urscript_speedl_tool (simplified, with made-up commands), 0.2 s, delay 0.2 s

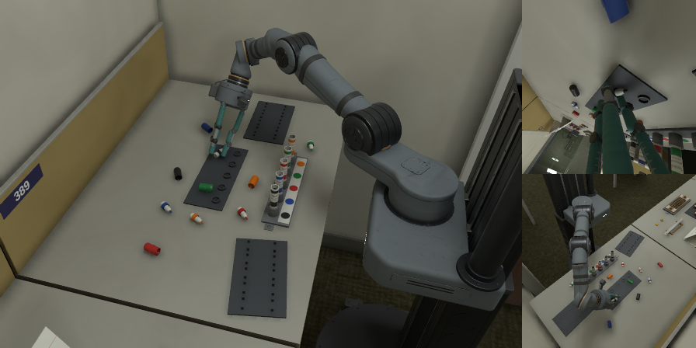R -103 924 1149, -29 80 -52, 41 60 69, 34. Base. Camera 1705, 2 66 75, 100 -3 0

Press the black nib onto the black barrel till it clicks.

speedl(in_tool([0.000, 0.000, 0.000, 0.00, 0.00, 0.00]), a=5)
rq_move(188)
set_base([0.000, 0.000, 0.00])
